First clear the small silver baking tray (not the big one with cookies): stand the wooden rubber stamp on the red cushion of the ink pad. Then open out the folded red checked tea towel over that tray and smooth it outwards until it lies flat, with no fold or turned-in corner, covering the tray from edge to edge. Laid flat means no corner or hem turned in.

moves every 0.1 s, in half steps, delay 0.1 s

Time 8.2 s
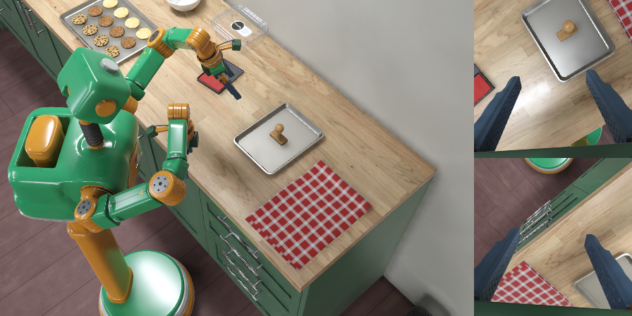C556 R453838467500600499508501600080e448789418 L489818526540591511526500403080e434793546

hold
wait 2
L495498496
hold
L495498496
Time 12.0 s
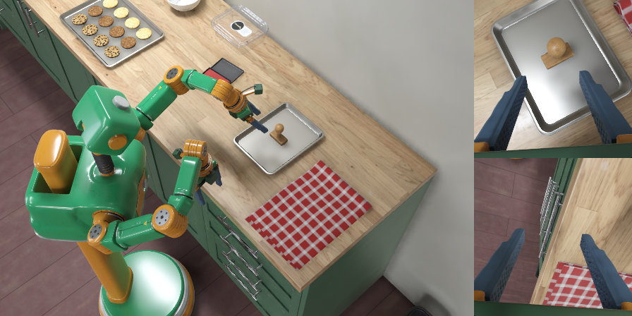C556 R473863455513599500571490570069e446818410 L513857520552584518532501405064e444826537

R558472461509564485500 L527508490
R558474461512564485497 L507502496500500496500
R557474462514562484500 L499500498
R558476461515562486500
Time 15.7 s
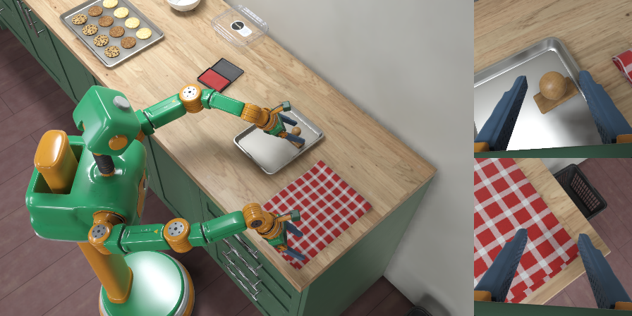C556 R536870416558582500501500400062e451831407 L541871521567571521530501405064e454835527

hold
hold
hold
hold
L497500499500500500493
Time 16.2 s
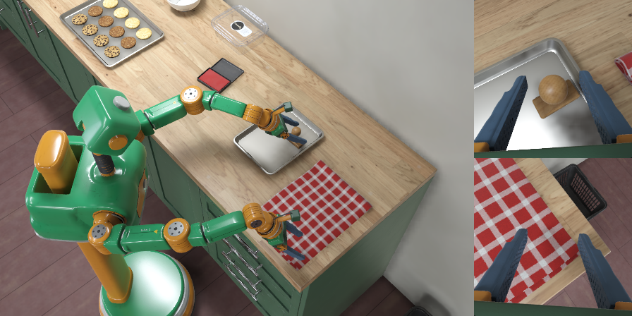C556 R536870416558582500501500400062e451831407 L542872522568571521530500405064e454836526

hold
L496498498500500500493
hold
L496498498500500500493
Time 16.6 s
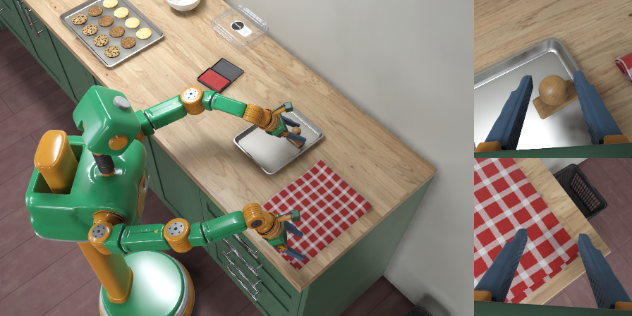C556 R536870416558582500501500400062e451831407 L542872522568571521530500405050e454836526

hold
L496500500502500499493
hold
L496500498500500500493
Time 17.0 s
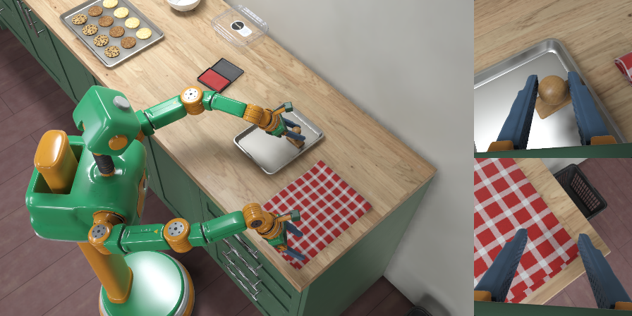C556 R536870416558582500501500400062e451831407 L542872522568570522530501405036e454836526

hold
L496498498500500500493
hold
L494490501499500498493
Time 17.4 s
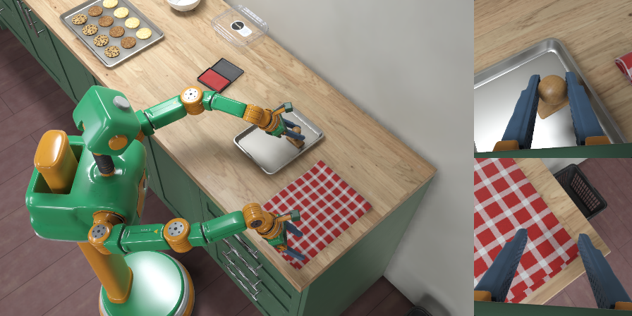C556 R536870416558582500501500400062e451831407 L542872521567571522530501405030e454836526

L490474504
L480462513
L468456527500498500500
L452462544
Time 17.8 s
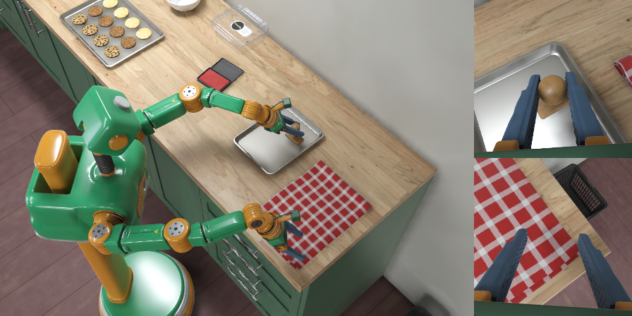C556 R536870416557582500501500400062e451831407 L540866524568570521530500405030e451833531

L437476558501496502500e455488556
L428486569501494502500
L424492574501494502500
L422494575501494502500
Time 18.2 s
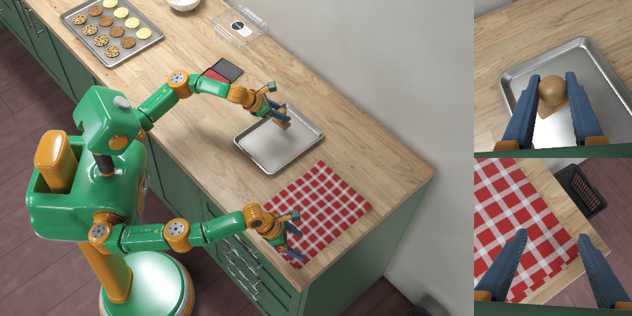C556 R536870416557582501501500400062e451831407 L528861535568570523532500405030e442832541

L421494573501494502500
L422494572501494502500
L422494572501494502500
L424494574501494502500
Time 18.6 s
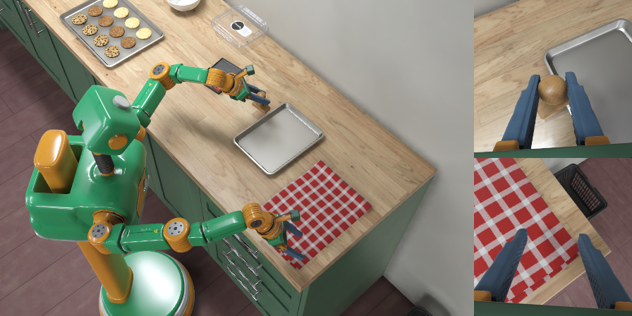C556 R536870416557582501501500400062e451831407 L512860551567570525535500406030e427836553

L425492573501494502500
L430492565501494502500
L441494553501494502500
L460498537
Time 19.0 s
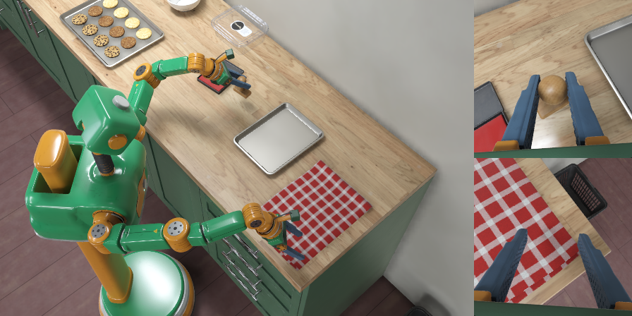C556 R536870416557582501501500400062e451832407 L496859567566570527538500408030e413843557

L482498516
hold
hold
hold
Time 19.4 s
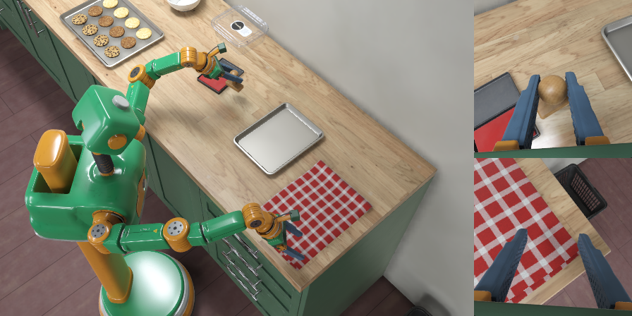C556 R536870416558582500501500400062e451832407 L491858572565570529540500408030e409844558

hold
hold
L497498499
hold
L497498499
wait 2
L485502510500498500490
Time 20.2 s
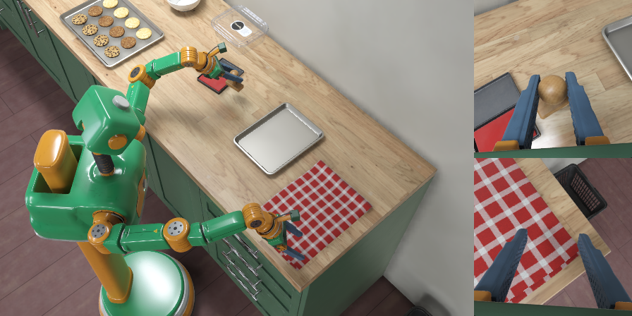C556 R536870416558582500501500400062e451832407 L491858572565570529540500408030e409844558

L470506524
L458510538
L450514548
L446516550500498500500
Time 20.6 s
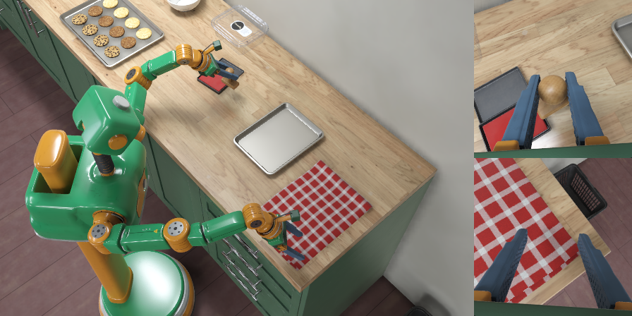C556 R536870416557582500501500400062e451832407 L485860577565570529540500409030e404847558

L448516549e471524495
L454520540501498502500
L465524531
L478524518501498502500
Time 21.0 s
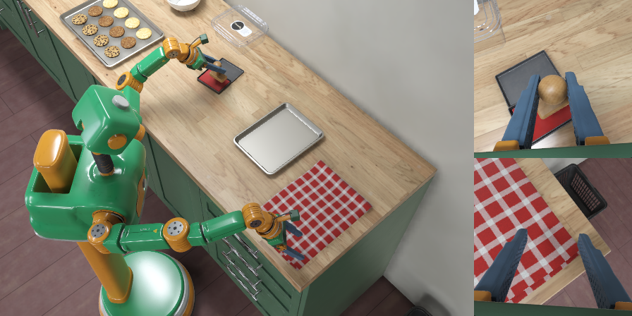C556 R535870416558582500501500400062e451832407 L474864588565570529541499409030e397852556

L490522506
L496516500
L496510498500500500526
L498504497
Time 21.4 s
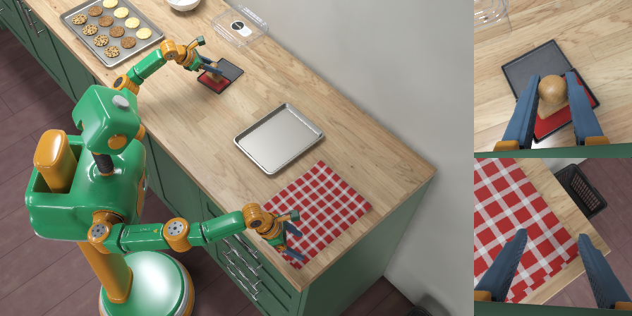C556 R535870416558582500501500400062e451832407 L472869591564570530542500409030e394854556

hold
hold
hold
hold
L490480495
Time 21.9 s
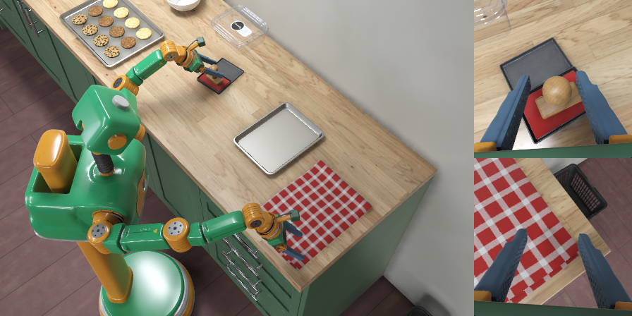C556 R535870416558582500501500400062e451832407 L472870591564570530542500409056e393854555

L479460489
L469446481
L467438474499500503503
L474444455497500507500
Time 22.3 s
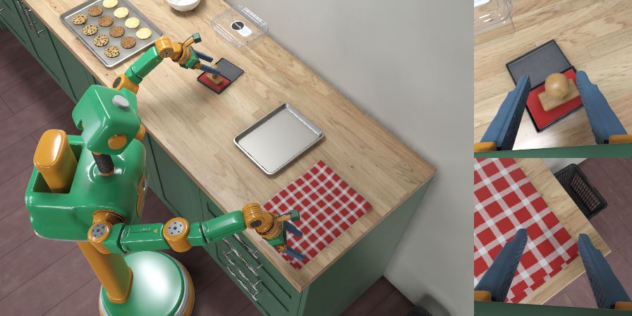C556 R536870416558582500501500400062e451832407 L468863589565570530542500409056e393853556

L483456435494502513503
L492474415493502519500
Re501502502 L497490401490504522500e536462505
L501504403489504521500e534468502
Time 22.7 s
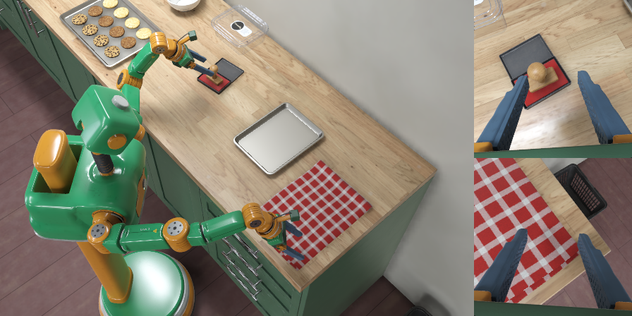C556 R535870416558582500501500400062e451832407 L464853576558577527541501409060e399847557

L500516410489504521500e535476499
Re498500501 L498516426492504517500e528476499
L498512444493502511500e518480496
L500510458492502510500e517486497
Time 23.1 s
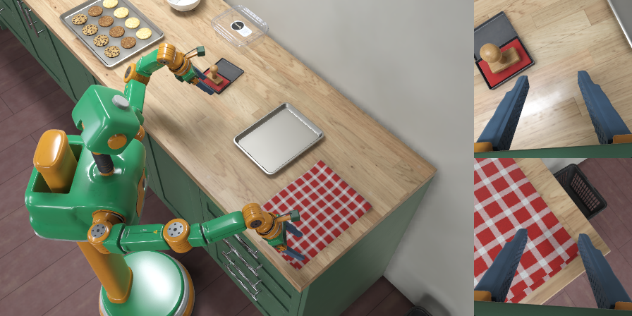C556 R536871416558582500501500400062e451831407 L465855557547586521539501408060e406841558

L498508463494502509500e517490497
Re498500501 L498508463495502508500e512484497
Re498500504 L497506464495502508500e505480497
L496504455492502510500e490454492
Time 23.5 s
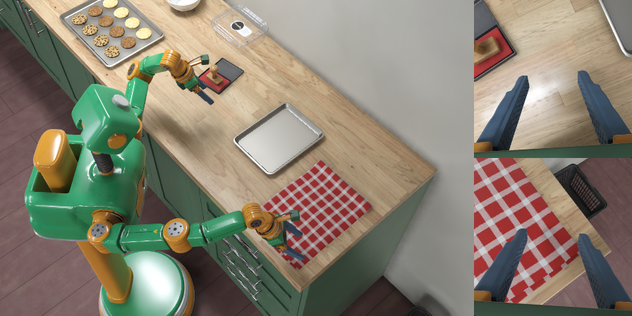C556 R536871416558582500501500400062e451831407 L465856549541589518538501408060e409838557

L498500433491502515500e483408477
L502494414493504519500e497388462
L502492414492504517500
L500492429491504515500
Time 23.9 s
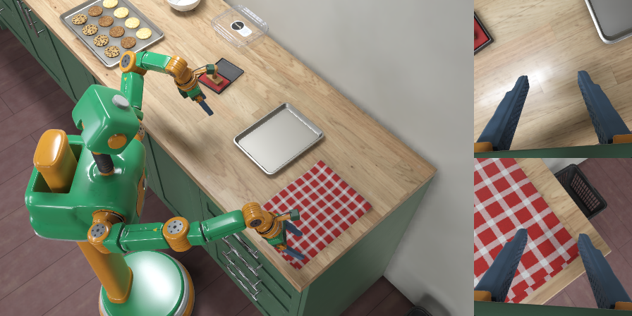C556 R535870416558582500501500400062e451831407 L465856536531594514537502407060e407820552

L499496461
hold
L497498499497500499500
L497498499
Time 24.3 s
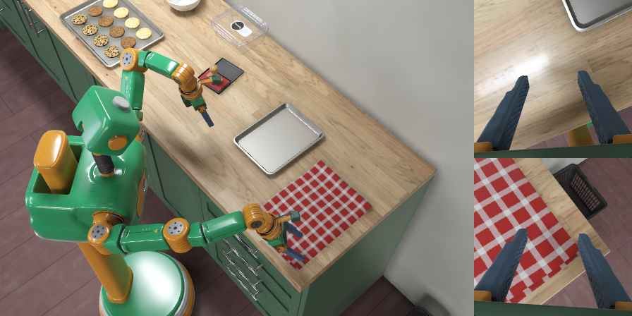C556 R536871416557582500501500400062e451831407 L466856526525596510535501406060e410812547

hold
hold
hold
R495514503
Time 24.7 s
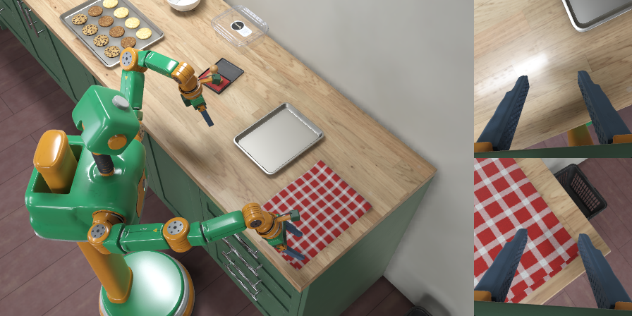C556 R536870416558582500501500400062e451831407 L466855526524597509535500406060e410812547

R493528507500498500500
R493536507
R494536506
R496530505502498499500
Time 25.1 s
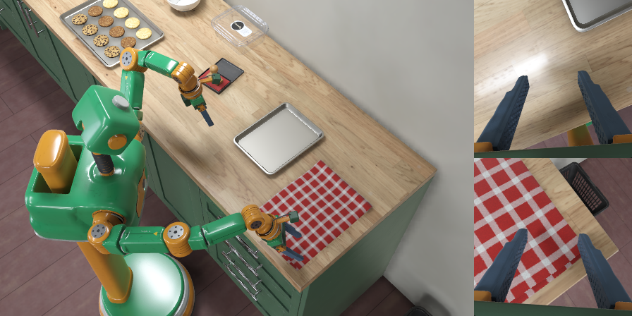C556 R535876418557582501502499400062e451833404 L466855526524597509535500406060e410812547

R496522500
R494516499
R496512498
hold
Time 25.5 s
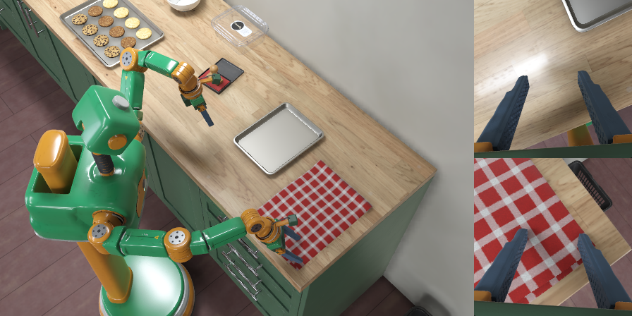C556 R535881419558582502503500400062e451835402 L466855526524597509535500406060e410812547

hold
hold
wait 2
R493498497
hold
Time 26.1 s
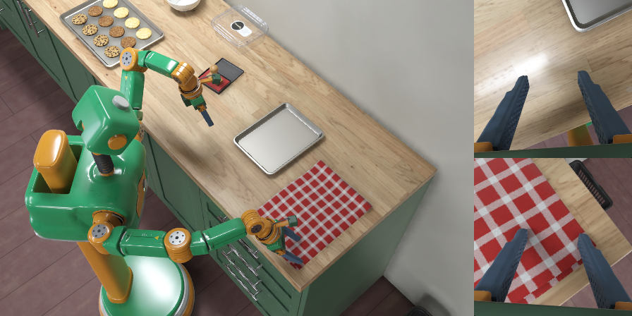C556 R535882418558582502503500400062e451836402 L466855526524597509535500406060e410812547

R493500497
hold
hold
R497502499
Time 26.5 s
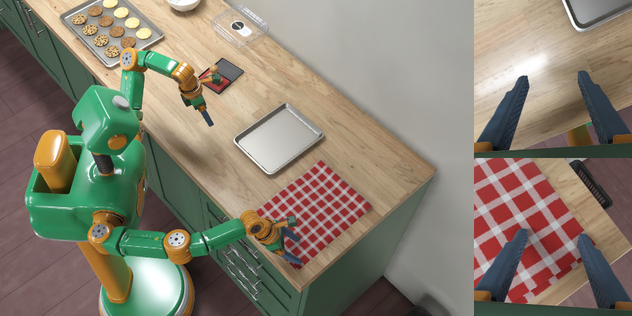C556 R535882418558582502503500400062e451835401 L466855526524597509535500406060e410812547

R497504499
hold
hold
R496502498
R496504498
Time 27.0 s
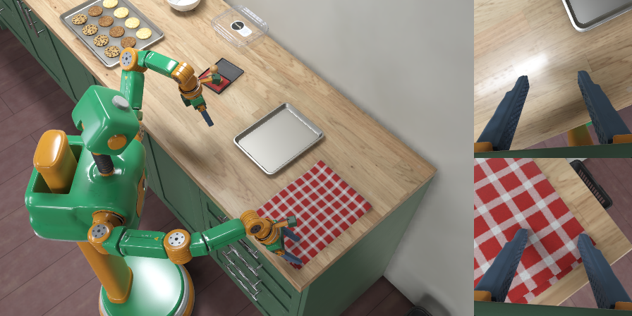C556 R535882418558582502503500400062e451836401 L466855526524596509535500406060e410812547

R496504498
R496504498501500502497
hold
hold
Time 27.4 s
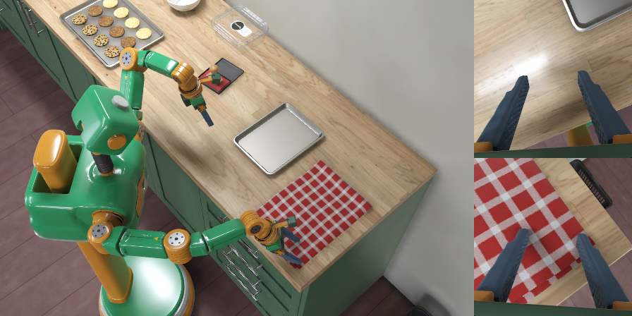C556 R534883418558582502503500400059e451836401 L466855526525596509535500406060e410812547

hold
hold
R496502500500500500490
R494502499500500500490
R494502499501500502490
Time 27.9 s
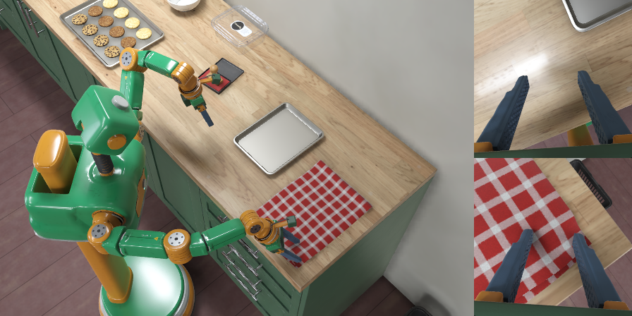C556 R534883418558582501503499400049e451836401 L466855526524596509535500406060e410812547

R493502500501500502490
R492502498502500499490
R492502498502500499490
R492504498501500502490
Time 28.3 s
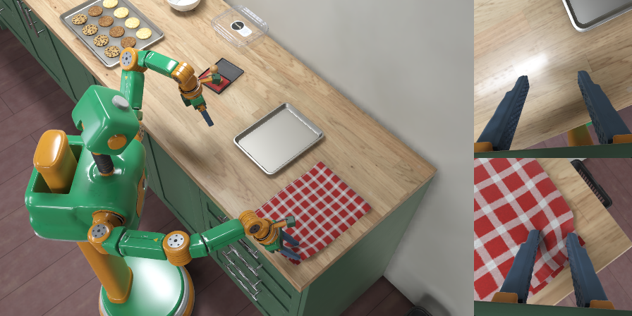C556 R533883418558581502503500400030e451835399 L466855526524597509535500406060e410812547

R492504498501500502490
R493502500500500500490
R494502499500500500490
R494502499501500502493
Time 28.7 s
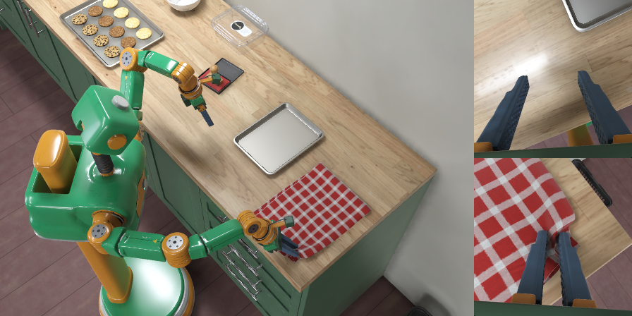C556 R533883418558582501503500400010e450835398 L466855526524596509535500406060e410812547

R496500498501500502495
R496500498
R496498498
R496494498
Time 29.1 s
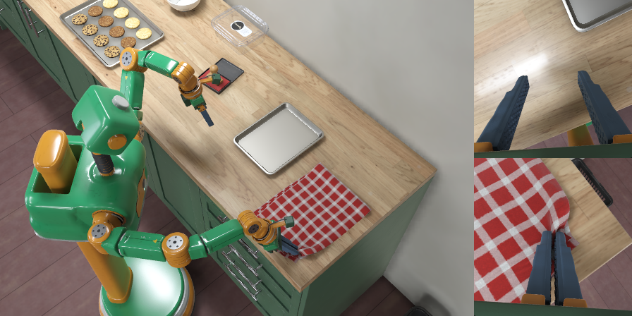C556 R533882418557582502503500400003e450835398 L466855526524597509535500406060e410812547

R497486499
R497468499
R494450499
R494450499
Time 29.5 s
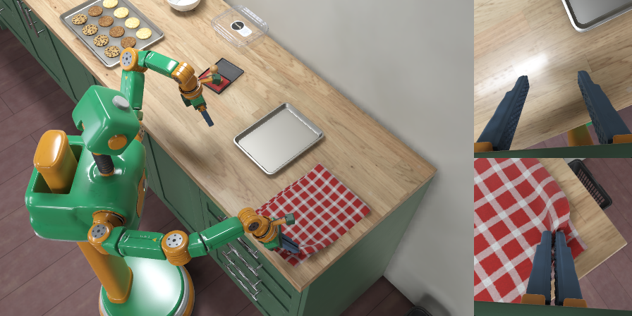C556 R533877418557582502503500400003e450833399 L466855526524597509535500406060e410812547

R496460498
R496478498
hold
hold
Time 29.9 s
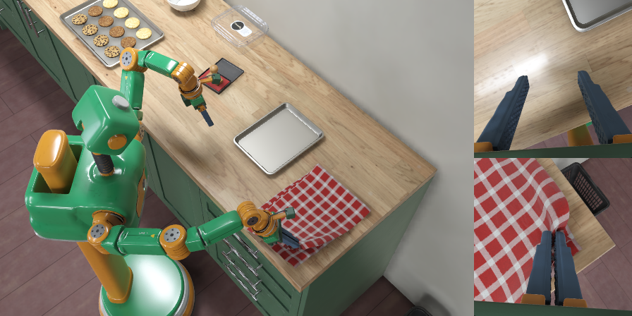C556 R532870418557582502503500400003e450830401 L466855526524597509535500406060e410812547

hold
hold
R489484509502500499500
R481466522504500500500
R474450533504498500500
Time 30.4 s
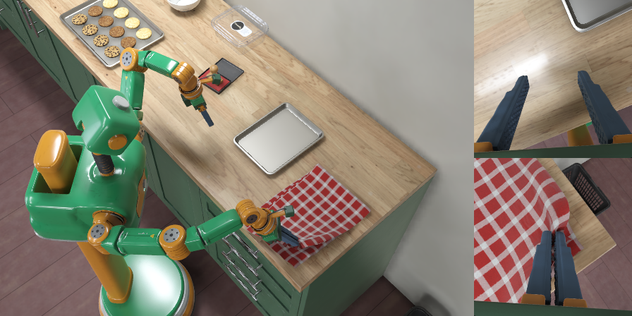C556 R531868420557582502503501400003e450829401 L466855526524597509535500406060e410812547

R468440539506498501500
R464438544508498502500
R463444549509498504500
R457464555511502507500
